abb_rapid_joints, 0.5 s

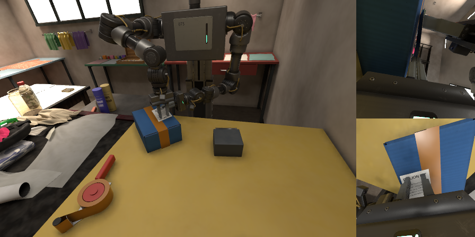R joints 98 10 -119 100 -61 4 -41, 496 -96 927, 0 0 -100, 63 -77 0, 28. L joints -8 -2 -37 107 -14 -17 87, 410 -126 922, 63 -77 -7, 5 -6 100, 0. Torso joints 796. Base. Camera 1167 187 1366, -80 -25 -54, -25 97 -8
T_ROB_R: MoveAbsJ [98.4,10.1,-119.1,99.5,-61.2,3.6,-41.1], vmax, fine, tool0;
T_ROB_R: g_MoveTo 28.0;
T_ROB_L: MoveAbsJ [-8.1,-1.6,-37.2,107.3,-13.9,-17.0,86.8], vmax, fine, tool0;
T_ROB_L: g_MoveTo 0.0;
Set_torso [795.6];
Set_base [0.0,0.0,0.0];

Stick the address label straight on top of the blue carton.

T_ROB_R: MoveAbsJ [98.0,10.0,-119.3,99.3,-61.0,3.3,-41.3], vmax, fine, tool0;
